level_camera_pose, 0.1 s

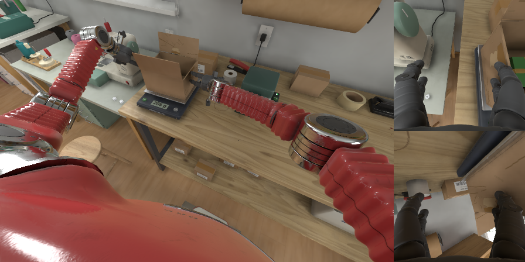R 49 461 632, -14 45 88, -97 -23 -3, 126, tips 18 -74 147, 18 75 147, -18 75 146, -18 -74 147. L -312 442 747, 26 77 59, 92 -1 -39, 126, tips 18 74 146, 18 -74 147, -18 -74 146, -18 74 147. Camera 587, 0 81 58, 100 0 0
R512615408486545588403477497126t500500500i500500500m500500500r500500500 L422610437526577559592499461126t500500500i500500500m500500500r500500500

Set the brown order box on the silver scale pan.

R510615408486544589403476497126i500510495m500510496 L423611437527577558592499460126t500512495r500510495
